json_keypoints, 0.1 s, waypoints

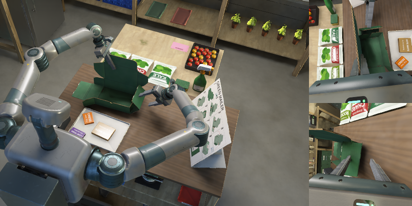R 710 -170 73, 11 69 -71, 3 -72 -70, 77. L 777 59 199, 0 -43 -90, -100 -4 2, 2. Base. Camera -430 -503 1529, 61 15 -78, 32 -95 7
{"right": {"points": [696.9, -253.4, 158.3, 708.7, -135.4, 106.7, 711.1, -204.7, 39.4]}, "left": {"points": [777.2, 110.2, 307.9, 766.3, 58.7, 199.5, 788.7, 59.5, 199.1]}, "base": [0.0, 0.0, 0.000]}

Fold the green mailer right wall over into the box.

{"right": {"points": [695.4, -256.5, 133.6, 708.0, -130.8, 110.3, 709.3, -178.7, 32.2]}, "left": {"points": [777.5, 108.7, 292.4, 765.2, 56.5, 184.6, 785.3, 57.1, 183.9]}, "base": [0.3, 0.0, 0.000]}
